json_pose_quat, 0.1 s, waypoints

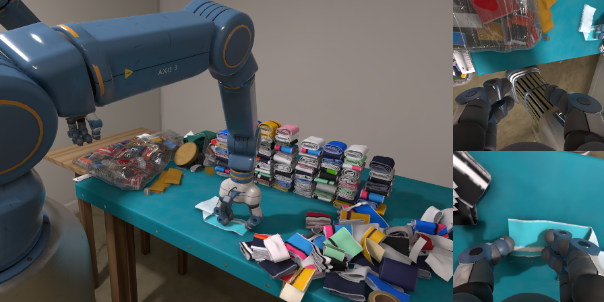R 558 -210 783, 0 0 -100, -1 100 0, 39, tips 0 -31 116, 15 31 117, -15 30 117. L 499 266 935, -3 -42 -91, -8 -90 42, 44, tips 0 34 116, 15 -32 117, -15 -32 117. Camera -112 -516 1231, 83 44 -33, 48 -88 5
{"right": {"position": [0.558, -0.210, 0.783], "rotation": [0.002, -0.006, 1.000, 0.002], "gripper": 0.039, "thumb": [0.000, -0.031, 0.116], "index": [0.015, 0.031, 0.117], "middle": [-0.015, 0.030, 0.117]}, "left": {"position": [0.499, 0.266, 0.935], "rotation": [0.215, 0.976, -0.042, -0.006], "gripper": 0.044, "thumb": [0.000, 0.034, 0.116], "index": [0.015, -0.032, 0.117], "middle": [-0.015, -0.032, 0.117]}}

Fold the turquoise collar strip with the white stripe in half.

{"right": {"position": [0.558, -0.210, 0.779], "rotation": [0.001, -0.009, 1.000, 0.005], "gripper": 0.023, "thumb": [0.000, -0.023, 0.116], "index": [0.015, 0.022, 0.117], "middle": [-0.015, 0.021, 0.117]}, "left": {"position": [0.500, 0.265, 0.935], "index": [0.015, -0.033, 0.117], "middle": [-0.015, -0.033, 0.117]}}
